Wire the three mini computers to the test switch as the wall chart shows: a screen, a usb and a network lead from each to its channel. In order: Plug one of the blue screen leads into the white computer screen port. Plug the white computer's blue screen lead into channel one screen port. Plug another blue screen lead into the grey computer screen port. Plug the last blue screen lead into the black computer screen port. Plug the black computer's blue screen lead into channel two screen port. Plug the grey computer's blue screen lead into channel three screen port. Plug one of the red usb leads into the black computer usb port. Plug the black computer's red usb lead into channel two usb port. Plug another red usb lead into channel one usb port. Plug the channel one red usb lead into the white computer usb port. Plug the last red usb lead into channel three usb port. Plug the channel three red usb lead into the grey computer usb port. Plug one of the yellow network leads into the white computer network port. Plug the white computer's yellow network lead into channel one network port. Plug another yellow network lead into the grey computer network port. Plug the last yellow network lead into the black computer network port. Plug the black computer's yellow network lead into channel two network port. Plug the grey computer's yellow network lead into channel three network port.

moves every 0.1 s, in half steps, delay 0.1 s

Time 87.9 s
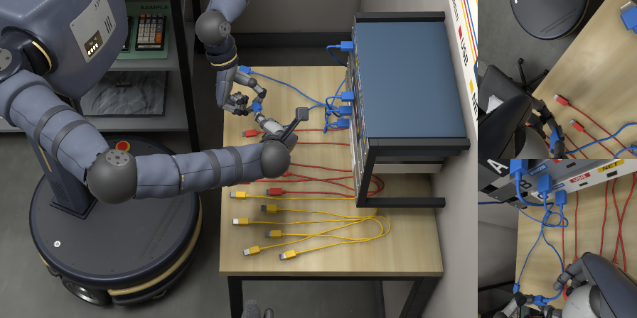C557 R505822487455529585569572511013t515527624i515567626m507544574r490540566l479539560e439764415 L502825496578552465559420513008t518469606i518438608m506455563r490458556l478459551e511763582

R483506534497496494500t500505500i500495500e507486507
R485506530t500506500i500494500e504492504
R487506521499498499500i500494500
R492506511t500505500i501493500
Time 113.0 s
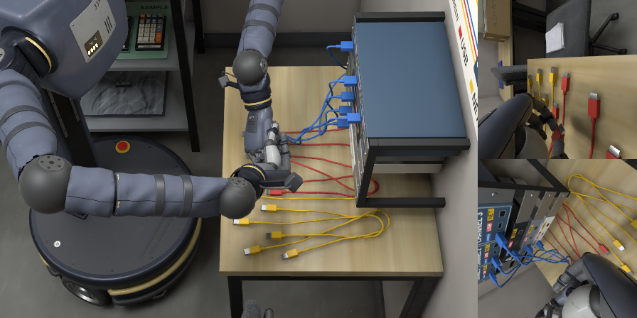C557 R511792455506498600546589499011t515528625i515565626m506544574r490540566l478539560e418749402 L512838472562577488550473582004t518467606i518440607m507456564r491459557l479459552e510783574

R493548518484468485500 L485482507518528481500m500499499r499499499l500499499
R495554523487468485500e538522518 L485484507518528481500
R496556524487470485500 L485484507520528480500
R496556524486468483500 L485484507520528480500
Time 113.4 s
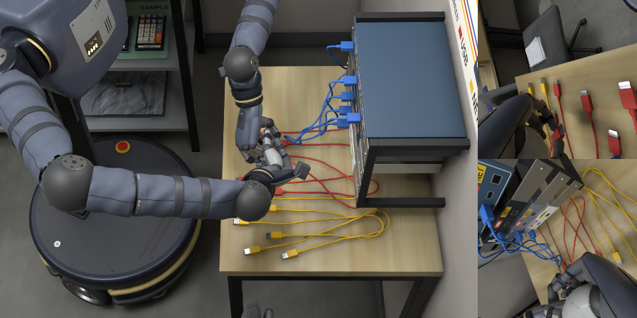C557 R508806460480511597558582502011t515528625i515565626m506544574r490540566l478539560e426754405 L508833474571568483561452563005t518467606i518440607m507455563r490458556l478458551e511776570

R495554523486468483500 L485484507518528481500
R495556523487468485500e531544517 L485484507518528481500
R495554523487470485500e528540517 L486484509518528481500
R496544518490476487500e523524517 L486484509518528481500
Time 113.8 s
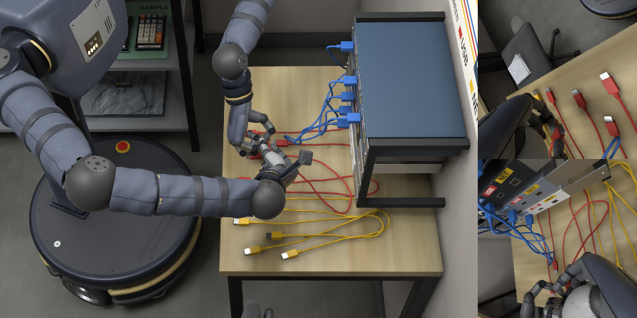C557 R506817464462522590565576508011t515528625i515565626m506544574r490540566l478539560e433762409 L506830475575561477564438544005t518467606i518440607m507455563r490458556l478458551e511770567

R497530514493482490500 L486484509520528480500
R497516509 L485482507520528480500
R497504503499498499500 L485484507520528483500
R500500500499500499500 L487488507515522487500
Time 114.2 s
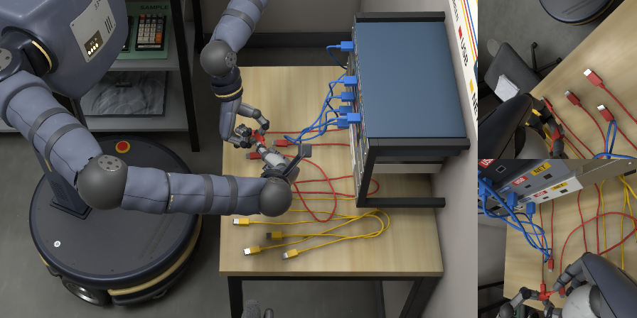C557 R506821466456527586567573512011t515528625i515565626m506544574r490540566l478539560e435764411 L503827476578554469561424521005t518467606i518440607m507455563r490458556l478458551e511764563

L492490506510516490500
L497494503506508494500
hold
L500500500
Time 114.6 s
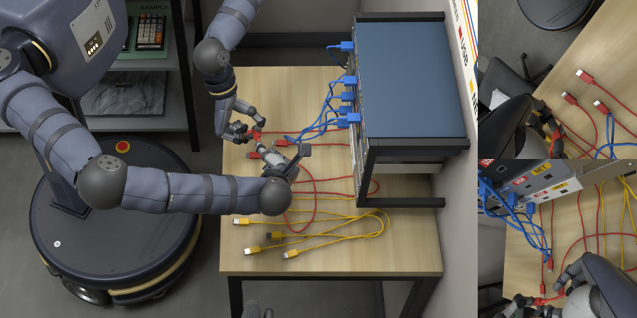C557 R506821466456527586567573511011t515528625i515565626m506544574r490540566l478539560e435764411 L502825477578552465559420512005t518467606i518440607m507455563r490458556l478458551e511761562

hold
R499498501
R493500513499496499500
R489504526496494499500
R486506534496494499500
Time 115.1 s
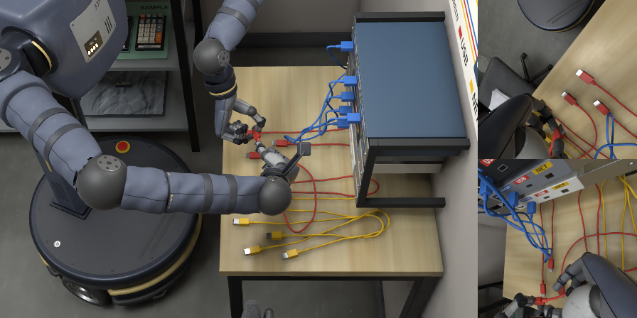C557 R505821467455528585568573512011t515528625i515565626m506544574r490540566l478539560e435763411 L502825477578552466559420512005t518467606i518440607m507455563r490458556l478458551e511761562

R483506537496496499500t500506500i500496500e496502496
R483508531497498497500i500495500e493506493
R486508523t500506500i500494500e494504494
Rt500506500i501494500e497502497
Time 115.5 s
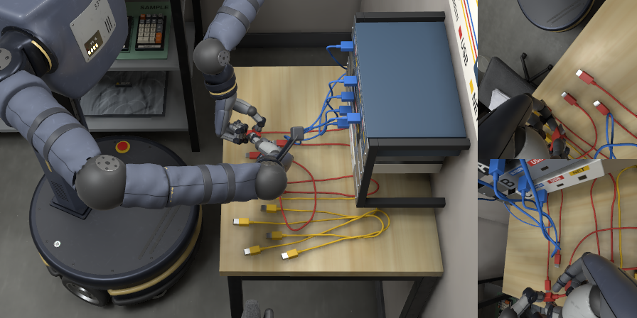C557 R502823474453531583568572512005t515533625i515562626m506543574r490540566l478539560e434763410 L502825477578552466559420512005t518467606i518440607m507455563r490458556l478458551e511761562

R497500506501500501500t500506500i501494500
Rt500506500i500499500 Lr500499499
Rt500506499i500500499 Lt500495498i501506497
Rt501508497i502489497l501500499 Lt500494497i501508497
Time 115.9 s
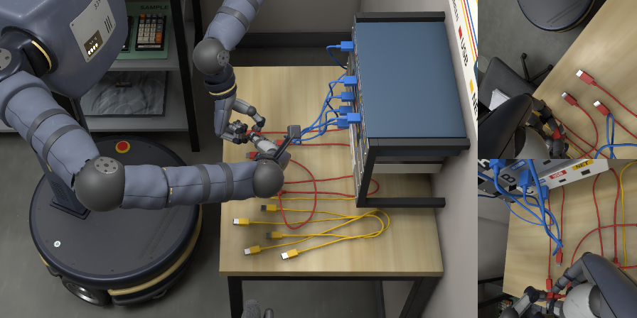C557 R501823475453531583568572512000t515538625i516560626m506543574r490540566l478539560e434764410 L501825477578552466559420512005t518467606i519440607m507455563r490458556l478458551e511761562

R499500501503502500500t502521491i504476491m500500497r500500497l501500497 Lt500493496i501509496
Rt504531484i507465483 Lt501491495i502510495
Rt504534482i506463480m500500497r500500497 Lt501493497i502508496
Rm500500497r500500497l500500497 Lt500498499i500503499
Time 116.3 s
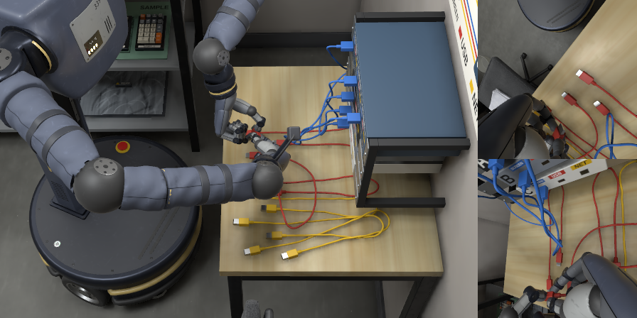C557 R501823475454530584568572512000t515540624i518557626m506544572r490540564l479539557e434764410 L502825477578552466559420512005t518467606i519440607m507455563r490457556l478458551e511761562

Rm500500497 Lt499501500i499499500
Rm500500497r500500497 L501502501499502499500t499503500i499498500
Rm500500497r500500497l501501498 Lt500504501i500496500
Lt500505501i500496500
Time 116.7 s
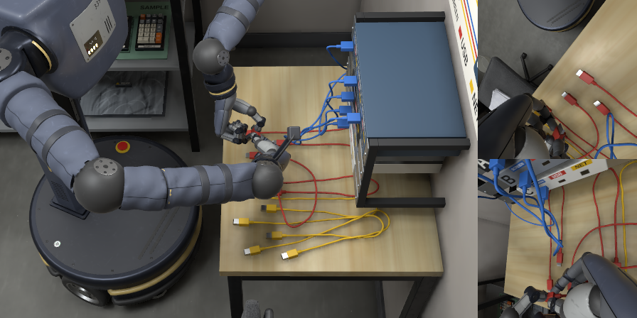C557 R501823475454529584568572512000t514540624i516557626m506544568r491540561l479539555e434764410 L502825477578552465559420512007t518469606i518438607m507455563r490457556l478458551e511761563

Rm500500497r499500497l500501498 L497498500t500505501i500494500m500501505r500500503l500501504
L487492504t499504500i499496501m500500506r500501504l500501503
Rm500500497r500501498l500501498 L476482510m500500506r500502507l501502506
L465476516m500500506r500501504l500501503
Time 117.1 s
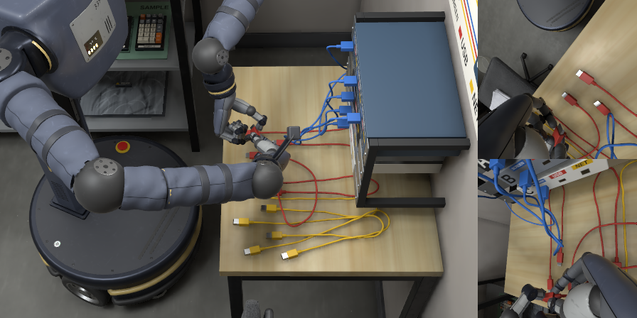C557 R501823475454529584568572512000t514540624i516557626m506544565r490541558l479541552e434764410 L499824478578552464559420512016t517475606i517432608m507455569r490459560l478460555e511760563

L462474519500498500500i500499500r500499504l500500503
Rm500501498r499501499l500501499 L466478514m500501504r500500502l500500502
L477484509r500500502
L489492506
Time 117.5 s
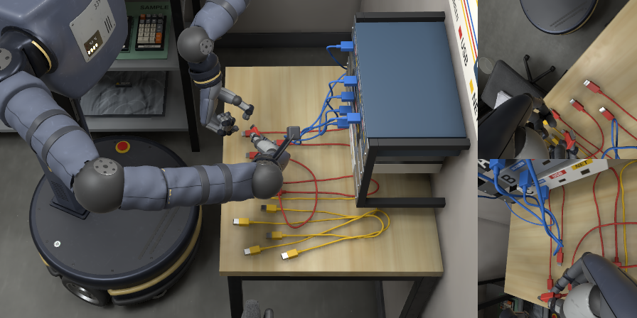C557 R501823475454529584568572512000t514540624i516557626m506545563r490542557l479542551e434764410 L493819481578552465559420513016t517475606i517432608m507456573r490459564l478460558e510758562

Lr500500502l501500501
L500500500r500501501
Lr500501501
R500498500500502500500 L499500499501500501500r500501501
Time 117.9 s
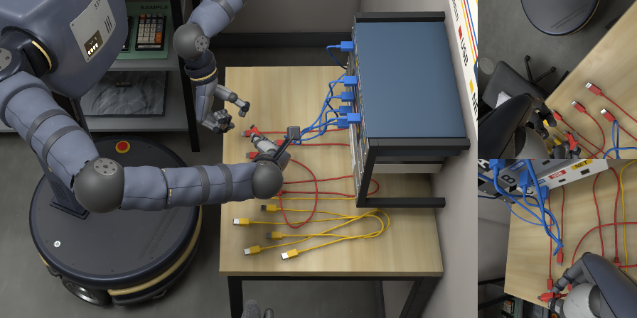C557 R501823475454529584568572512000t514540624i516557626m506545562r490542557l478542551e434764410 L492819481578552465559420513016t517475606i517431608m507456574r490460565l479460559e510757562

R503496500503508503500
R507494499507514504500 L500500500
R511492497511522506500
R514490497516528507500 L500500500500498500500
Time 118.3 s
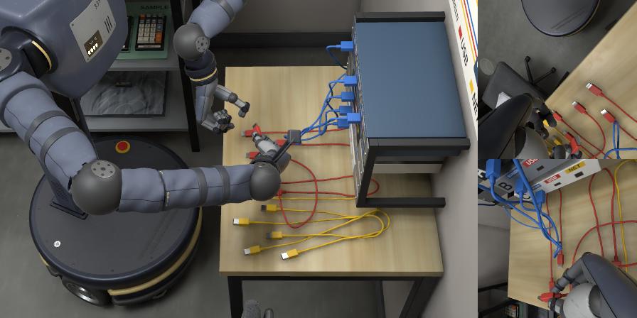C557 R503822475462524589567574509000t514540624i516557626m506545562r490542557l478542551e432765408 L492819481578552466559420512016t517475606i517431608m507456574r490460566l479460559e510757562

R517488497517532508500 L501504499497494503500
R517486497518532510500 L503508497493488507500
R516486498518532510500 L504512499487480513500
R516488498518532510500 L507514499483474517500
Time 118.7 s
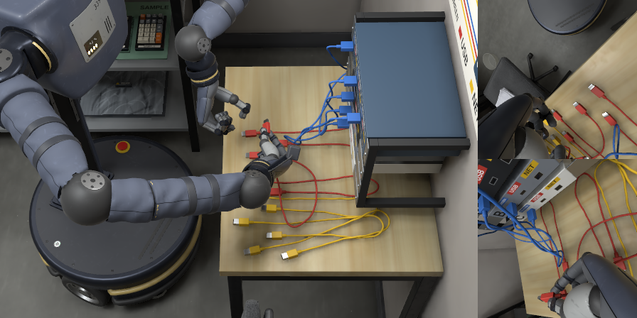C557 R507819475483510598563577503000t514540624i516557626m506545562r490542557l478542551e427767405 L492820481578555470562424522016t517475606i517431608m507456574r490460566l479460559e511760563

R516488498517532508500e483502486 L508516497482472519500
R516488498516532510500 L507516496480472517500
R516486498517532511500 L506518497480472517500
R516486498517532511500 L506516497482474519500e503524523
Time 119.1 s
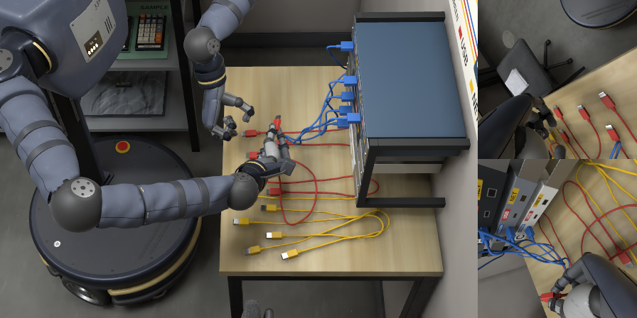C557 R512815474510495599557582499000t514540624i516557626m506545562r490542557l478542551e423768402 L494825480575563479564440548016t517475606i517431608m507456574r490460566l479460559e511767567

R517488500516530513500 L508516497482474519500
R517488500514530514500 L508518497482472519500
R516486501514530514500 L508518497482472519500
R516486501516530515500 L510516499480472517500
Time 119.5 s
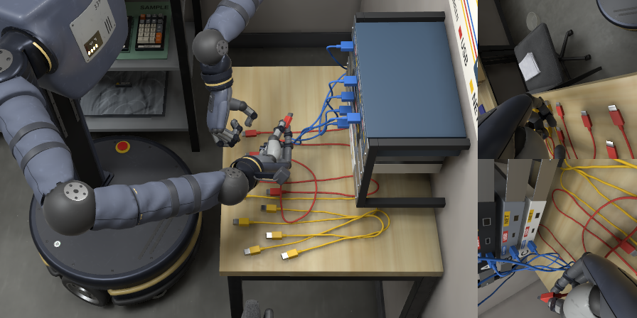C557 R516812474530488595549587496000t514540624i516557626m506545562r490542557l478542551e421767401 L496828480570570484560454565016t517475606i517431608m507456574r490460566l479460559e511773572

R516486501514528517500 L507516499480472517500
R516484501514528520500 L507518499482472519500
R517484503513528521500 L508516497482472519500
R517484503513526521500 L510516499482472519500
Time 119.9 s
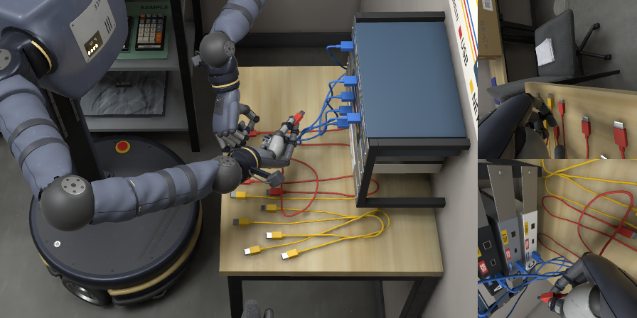C557 R521809474553484583533594497000t514540624i516557626m506545562r490542557l478542551e422761402 L497833479562578489548474584016t517475606i517431608m507456574r490460566l479460559e511781577

R517484503514526523500 L510516499482474519500
R517484503514526523500 L507518499483474517500
R517484503513526524500 L507518499482472516500
R517484503513526524500 L507516499482472516500
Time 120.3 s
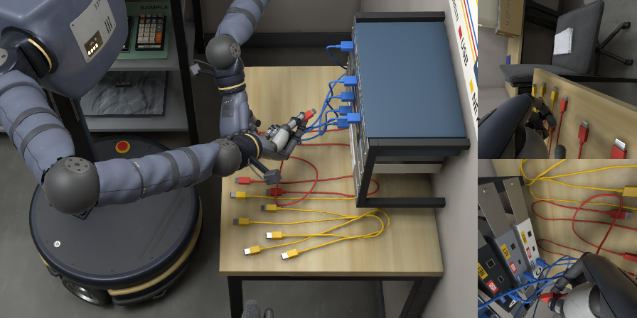C557 R525806474569486571518598502000t514540624i516557626m506545562r490542557l478542551e425751406 L499836479554583490534489593016t517475606i517431608m507456574r490460566l479460559e509789581

R517482503513526524500 L507512499485478516500
R520482503514526523500 L506510500489484511500
R523484503513526521500
R525486503513528521500 L500502500
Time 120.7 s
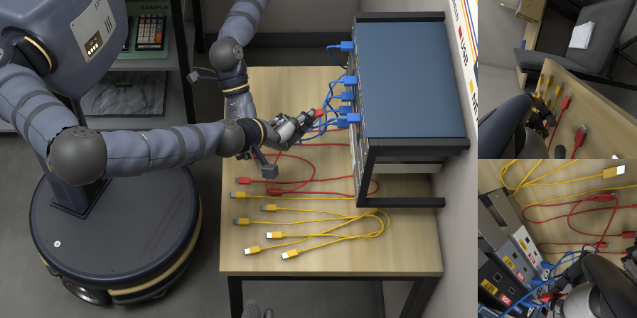C557 R530803474583492555502599510000t514540624i516557626m506545562r490542557l478542551e430740413 L500839479549587489522500597016t517475606i517431608m507456574r490460566l479460559e507794584

R534488503513528521500
R540492503513528518500
R537496505509524514500
R528498503506518508500
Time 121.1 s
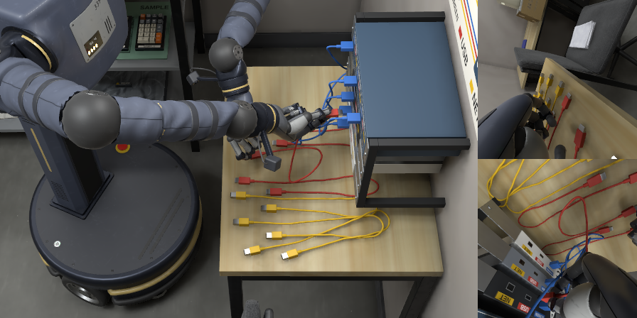C557 R539801474593501536492598519000t513540624i516557626m506545562r490542557l478542551e436731425 L500839479549587489523499597016t517475606i517431608m507456574r490460566l479460559e507794583

R514500500504510504500
hold
hold
hold
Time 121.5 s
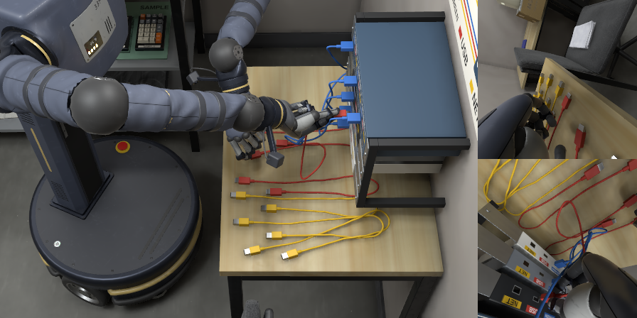C557 R540801473594501533491597521000t513540624i516557626m506545562r490542557l478542551e438730427 L500839479549587489523499597016t517475606i517431608m507456574r490460566l479460559e507794583

hold
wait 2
R499498501
hold
hold
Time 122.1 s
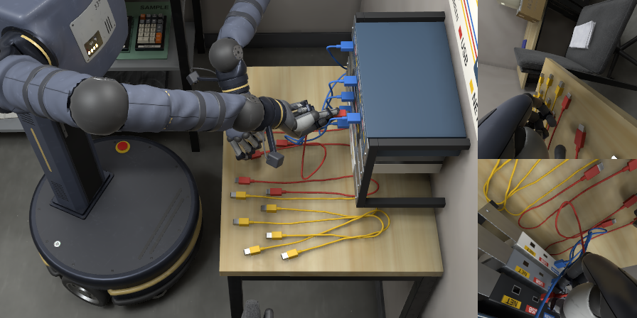C557 R540801474594501533491597521000t513540624i516557626m506545562r490542557l478542551e438730427 L500839479549587489523499597016t517475606i517431608m507456574r490460566l479460559e507794584

R501500501
hold
hold
R503500500503500500500
R508502500508498500500
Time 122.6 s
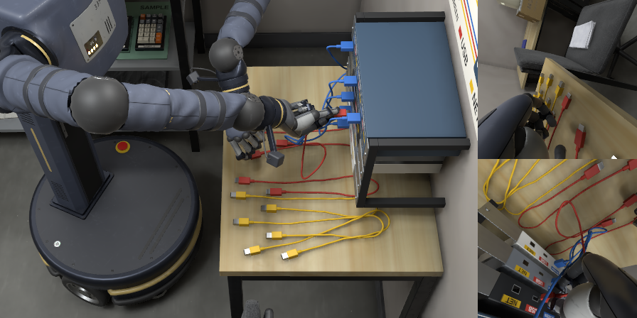C557 R540801474594501533491597521000t513540624i516557626m506545562r490542557l478542551e438731427 L500839479549587489523499597016t517475606i517431608m507456574r490460566l479460559e507794584

R513502498508498500500
R514502497506500500500
R513500498504500499500
R513498498
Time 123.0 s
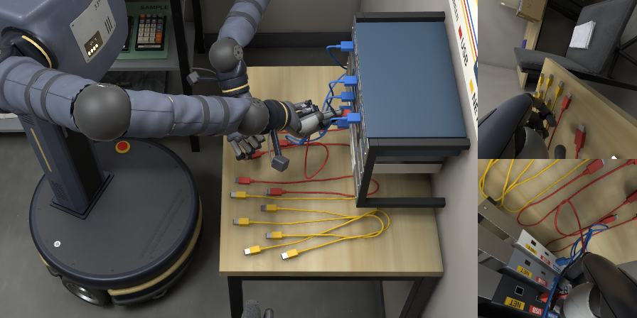C557 R543802473594500534491596527000t513540624i516557626m506545562r490542557l478542551e439734426 L500839479549587489523499597016t517475606i517431608m507456574r490460566l479460559e507794584

R510498499
hold
R507500499
hold
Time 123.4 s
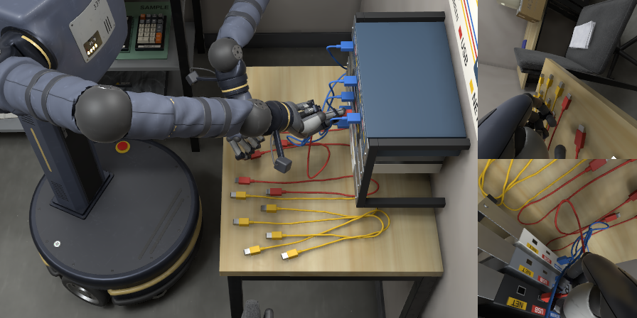C557 R543802473594499534491596527000t513540624i516557626m506545562r490542557l478542551e439734426 L499838479549587489523499597016t517475606i517431608m507456574r490460566l479460559e507794583

hold
R510498499503500500500
R511496497506500500500
R516494496506502500500
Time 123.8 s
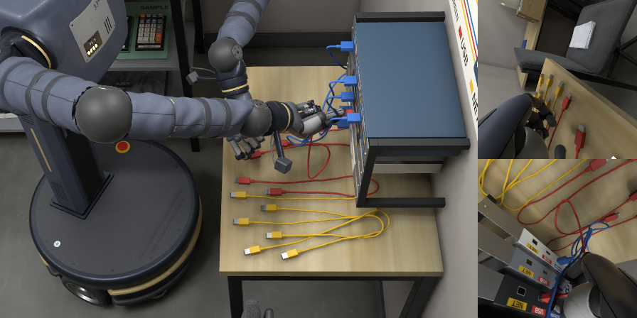C557 R543802473594499535491595528000t512541624i516557626m506545562r490542557l478542551e439735425 L499838479549587489523499597016t517475606i517431608m507456574r490460566l479460559e507794583

R523494497504502499500
R525496497
R528496497
R525496497
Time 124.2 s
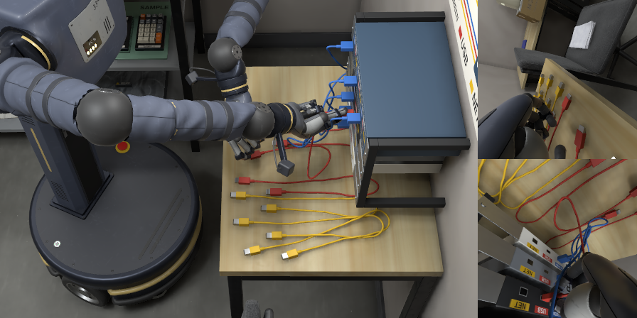C557 R546802473594498534490595531000t511541623i516557626m506545562r490542557l478542551e440736426 L499838479549587489523499597016t517475606i517431608m507456574r490460566l479460559e507794583

hold
hold
hold
hold
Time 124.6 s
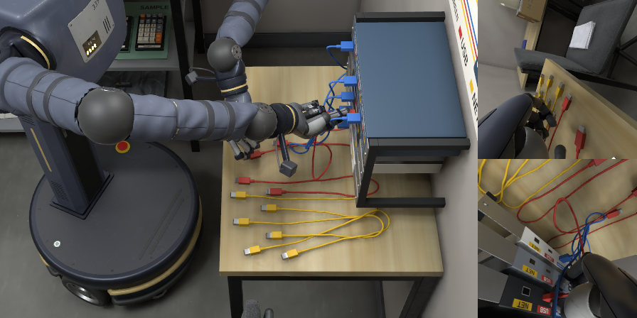C557 R546801473594498535490595531000t511541623i516557626m506545562r490542557l478542551e441736426 L499838479549586489523499597016t517475606i517431608m507456574r490460566l479460559e507794583

hold
R513496498 L504504501499492501500
R506496500 L504506501499482501500
R501496501 L504506501500474500500
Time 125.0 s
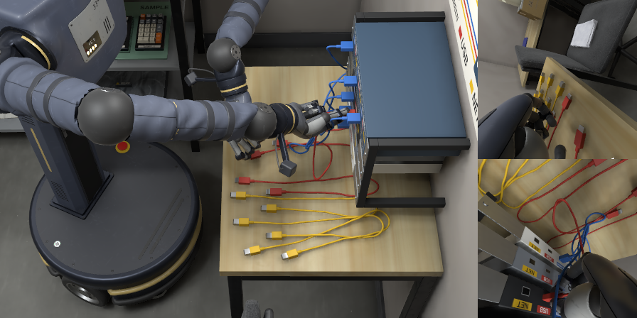C557 R545801473594498534491595531000t511541623i516557626m506545562r490542557l478542551e440736425 L499839479549587492516500599016t517475606i517431608m507456574r490460566l479460559e506795583

R497496503r500501499 L503506500500466500500
Rt506520491i504476488m500500502r500500501l500499501 L501506499500462500500e495518465
Rt504497499i500499497m500499507r500499506l500499503 L500506500500462500500
R499496501500502500500t503479501i498516499r500498505l501497506 L501506501500462500500
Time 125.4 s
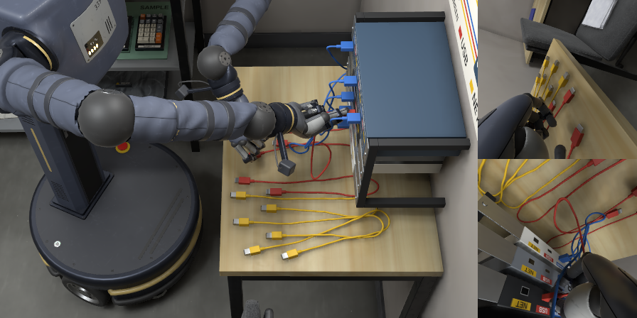C557 R545801473594498534491595531000t512540624i517558626m506545565r490542558l478541552e440736425 L500840480549587505490500600016t517475606i517431608m507456574r490460566l479460559e505800576

Rt503476501i498519499m500499509r500498508l501498507 L500510503499466501500
Rt501479501i498519500m500500507r500499505 L499526501500476500500
R497500500t501492500i500508500m499500507r500500504l500500503 L500542500503488500500
R480500500499498499500t500499500m499501505 L500542500
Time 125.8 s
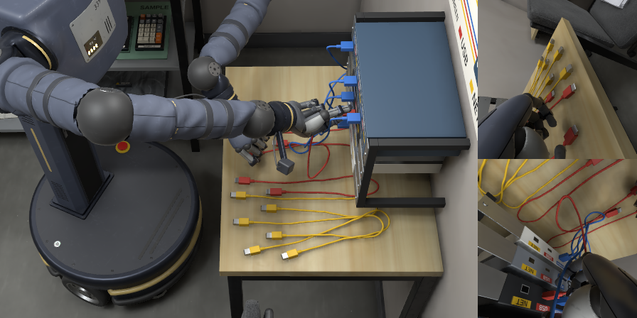C557 R544801473594498533491595531028t515517624i515578625m506543575r490540566l479539559e439735425 L500847480547587514472499596016t517475606i517431608m507456574r490460566l479460559e503805571

R460500497496494496500i500498500 L500530500500500500500t500496500i500504500
R443496495496490493500 L499514501499500499500t500495500i500505500
R433496493494486492500i500498500 L499504499t501495500
R433498491494486489500m501500498 Li501505500
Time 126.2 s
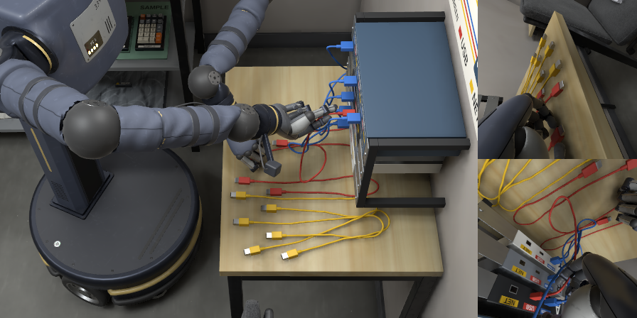C557 R532800472591494541494596526027t515518625i515576625m506544577r490540566l478539559e432736416 L500849480547587514472500596009t517470606i518436608m507456574r490460566l479460559e502807572

R442498493494486486500t500504500i500497501 L500502500501500499500i501505500
R455500495496486482500t500505500i500490500 Lt500499500i501505500
R467502493496486476500t500505500 Lt500498500i501505500
R480504492496486470500t500505500i500494500 L499502501501500499500t500497500i500505500
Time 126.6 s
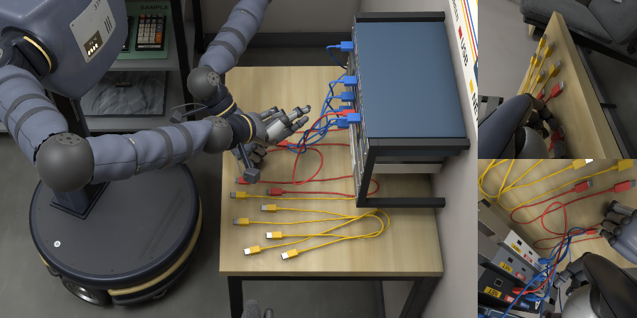C557 R523800471586485549504597523019t515522625i515568625m507544575r490540566l478539559e422746405 L500849480548587514472500596006t518469606i518440608m507456574r490460566l479460559e502807571

R487506493495484468500t500505500i500497500 Lt500498499i500502499
R490506493497484466500t500505500 Lt501494496i501506496m500500497r500500497l500500498
R491506492497484466500t500506498i501493498m500500499r500500499 L501500501501502499500t501489494i502510494
R490504490496484470500t500502500i500499500r501500500 L500484500503506497500t501489494i502511494m500500497r500500497l501500497
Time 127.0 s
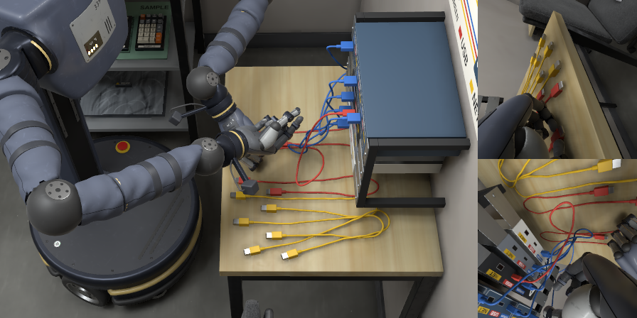C557 R520800470572465560527594522009t515529624i516563625m507544574r490540566l478539559e414768398 L500849480549586514473499596004t518467606i518440607m507456571r490460564l479460557e502807571

R490504490493482473500r501500500 L500466500507512496500t501489495m500500497r500500497
R490502490490482476500i499503501r500500501e483540497 L499460501511520494500t500494497i501508497m500500497r500500497l501499498e518462496
R490502493489480480500t500499500 L500464503515526493500t500495498i501507498m500500497r500500497l500500498e518458498
R491500492487478485500 L500474503517528491500m500500497r500500497l500500498e516462498
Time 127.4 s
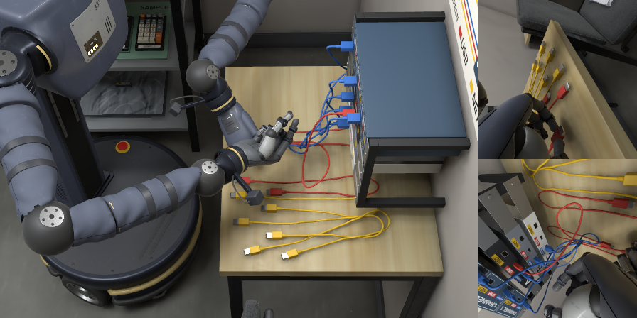C557 R517801468556460572539590520011t515528624i515565625m507544574r490540566l479539559e410777397 L500841480555582514488491599004t518467606i518441608m507456568r490460561l479460555e505800571

R493500493484478487500 L500484503518530490500i501506497m500500497l500500498
R491500494480476492500 L499488504518532490500m500500497r500499497l500499498
R491498494479476496500 L499488504518532490500
R490496493477474500500 L500488503518530490500m500499497l500499498
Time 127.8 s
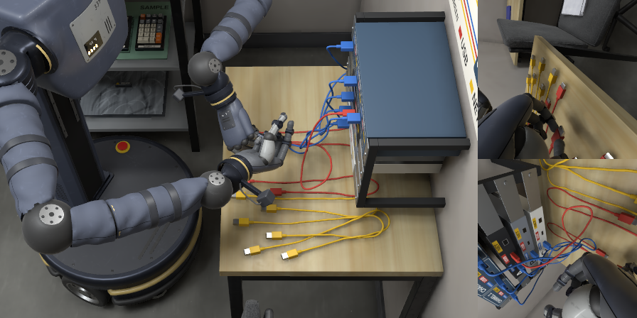C557 R515801467540469586541590514012t515528624i515565625m507544574r490540566l479539559e411773397 L500838481565576511510478597004t518467607i518441608m507456565r490459558l479459552e507794571

R490496493476474502500 L501488504518530490500
R493498493473474502500 L500488503518532490500r499499499l500499499
R493502496473474499500 L499488504517532489500
R493506499476472496500 L500488506517532489500
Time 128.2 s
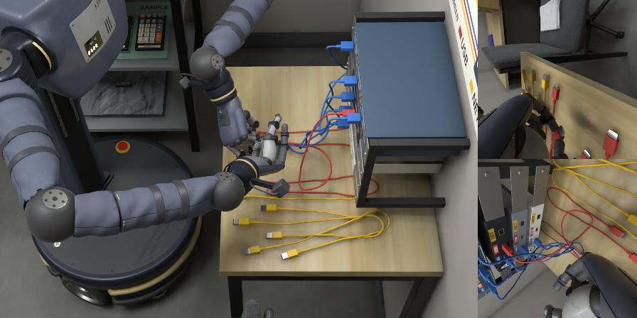C557 R512801466524484596539592505012t515528624i515565625m507544574r490540566l479539559e415765398 L501836482572570505527466590005t518467607i518441608m507455563r490459557l478458551e509787571

R493510501477472495500 L500488506518532490500i501507496r500498499
R496516504480472492500 L501488504518530490500
R496520507483472489500 L501488504518530490500e507462499
R496526510484470485500 L500488506518532490500
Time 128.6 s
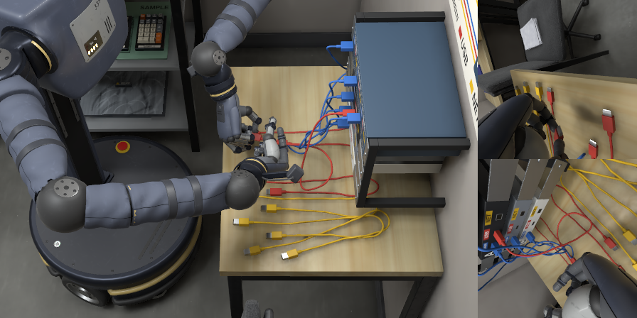C557 R510805467503498600544590500012t515528624i515565625m507544574r490540566l479539559e421764401 L501833482577563497543451576005t518467607i518441608m507455563r490457556l478458551e511781571

R496528510487470482500 L500486506518532490500
R494530511487470482500 L501486504518530490500
R494530511487470482500e530508518 L501488504520530489500
R496528513486470483500 L501488504520532489500
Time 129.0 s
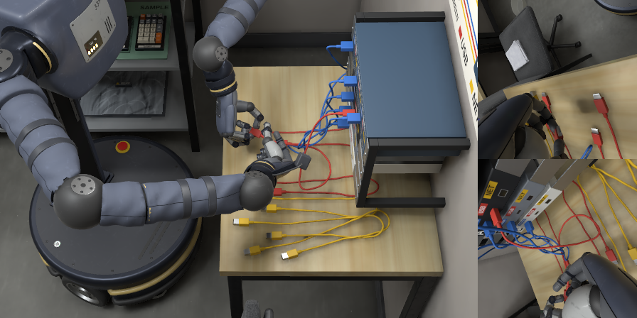C557 R509812469481509598555583503012t515528624i515565625m507544574r490540566l479539559e427767405 L501830483580558487554438556005t518468607i518441608m507455563r490457556l478458551e511773570

R496528513486470483500 L501488504518532490500
R496530513487470482500 L500488506518530490500
R496528513489470483500 L500486506518530490500
R496522510489476486500 L501488504518532490500
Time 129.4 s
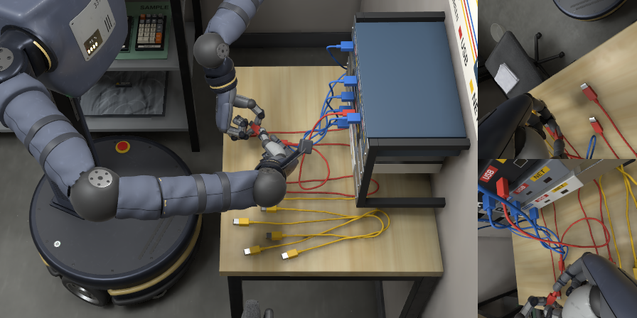C557 R507819472461522590564576509012t515528624i515565625m507544574r490540566l479539559e433769409 L501828484580554476560427533005t518468607i518441608m507455563r490457556l478458551e512767570

R497516509493484490500 L503488506518530490500
R497508503497492494500 L501490504514524491500
R499502501 L500492503510518493500
L500496500506510497500
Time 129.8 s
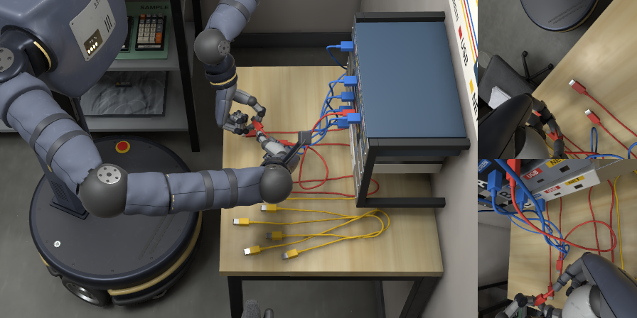C557 R506821473456527586567573512012t515528624i515565625m507544574r490540566l479539559e435770411 L502825484578552466559420514005t518468607i518441608m507455563r490457556l478458551e511763569

L500498500
hold
hold
hold
R497498500494504500500 L499500501497504500500
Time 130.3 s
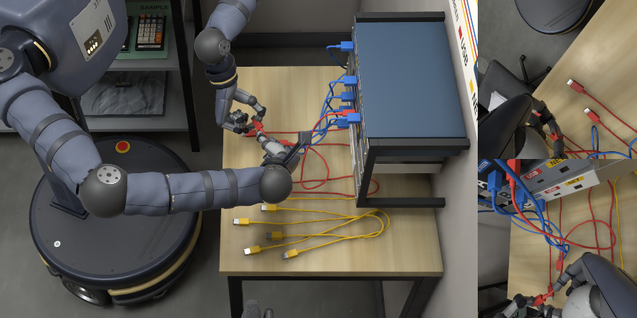C557 R506821473456527586567573512012t515528624i515565625m507544574r490540566l479539559e435770411 L502825484578552466559420512005t518468607i518441608m507455563r490457556l478458551e511763569

R494494500489510500500 L499500501492510500500
R489490500482516502500 L499500504486518500500
R487488502477520500500 L499498504483524500500
R489488500482518499500 L499498504482528502500
